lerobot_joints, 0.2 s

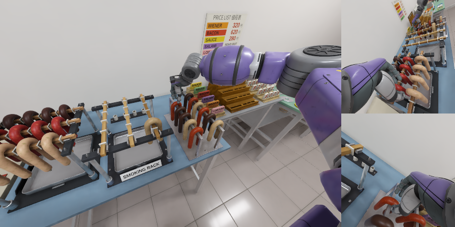R joints 128 50 -108 88 71 -54 47, 634 -251 980, -2 -1 -100, 100 0 -2, 31, tips 15 24 125, 23 70 125, 6 70 125, -10 40 66. L joints 129 75 -81 80 112 -81 -37, 507 403 1118, 0 0 -100, -71 71 0, 30, tips 15 -24 125, 24 -69 125, 6 -69 125, -10 -40 66. Torso joints 421. Base. Camera 169 -32 1312, 71 -28 -64, -37 -93 0
{"right_j1.pos": 128.2, "right_j2.pos": 49.6, "right_j3.pos": -108.2, "right_j4.pos": 88.3, "right_j5.pos": 71.4, "right_j6.pos": -53.9, "right_j7.pos": 47.2, "right_grip.pos": 32, "right_thumb_x.pos": 15.3, "right_thumb_y.pos": 23.9, "right_thumb_z.pos": 124.6, "right_index_x.pos": 23.5, "right_index_y.pos": 69.7, "right_index_z.pos": 125.2, "right_middle_x.pos": 6.5, "right_middle_y.pos": 69.6, "right_middle_z.pos": 125.4, "right_ring_x.pos": -9.9, "right_ring_y.pos": 40.1, "right_ring_z.pos": 65.9, "left_j1.pos": 129.0, "left_j2.pos": 74.7, "left_j3.pos": -81.2, "left_j4.pos": 80.3, "left_j5.pos": 112.4, "left_j6.pos": -81.3, "left_j7.pos": -36.7, "left_grip.pos": 31, "left_thumb_x.pos": 14.7, "left_thumb_y.pos": -24.2, "left_thumb_z.pos": 124.6, "left_index_x.pos": 23.9, "left_index_y.pos": -69.3, "left_index_z.pos": 125.2, "left_middle_x.pos": 6.3, "left_middle_y.pos": -69.2, "left_middle_z.pos": 125.3, "left_ring_x.pos": -9.9, "left_ring_y.pos": -40.0, "left_ring_z.pos": 65.6, "t1.pos": 421.2, "forward.pos": 0.0, "left.pos": 0.0, "turn_left.pos": 0.0}

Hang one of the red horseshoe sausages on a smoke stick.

{"right_j1.pos": 126.6, "right_j2.pos": 49.6, "right_j3.pos": -108.3, "right_j4.pos": 88.1, "right_j5.pos": 70.2, "right_j6.pos": -52.5, "right_j7.pos": 47.4, "right_grip.pos": 32, "right_thumb_x.pos": 14.6, "right_thumb_y.pos": 24.2, "right_thumb_z.pos": 124.3, "right_index_x.pos": 23.5, "right_index_y.pos": 69.9, "right_index_z.pos": 125.2, "right_middle_x.pos": 6.5, "right_middle_y.pos": 68.9, "right_middle_z.pos": 125.3, "right_ring_x.pos": -9.9, "right_ring_y.pos": 40.0, "right_ring_z.pos": 66.0, "left_j1.pos": 129.0, "left_j2.pos": 74.7, "left_j3.pos": -81.2, "left_j4.pos": 80.3, "left_j5.pos": 112.4, "left_j6.pos": -81.3, "left_j7.pos": -36.7, "left_grip.pos": 31, "left_thumb_x.pos": 14.7, "left_thumb_y.pos": -24.3, "left_thumb_z.pos": 124.6, "left_index_x.pos": 23.8, "left_index_y.pos": -68.8, "left_index_z.pos": 125.3, "left_middle_x.pos": 6.3, "left_middle_y.pos": -68.9, "left_middle_z.pos": 125.3, "left_ring_x.pos": -9.9, "left_ring_y.pos": -40.0, "left_ring_z.pos": 65.7, "t1.pos": 421.2, "forward.pos": 0.1, "left.pos": 0.0, "turn_left.pos": 0.0}
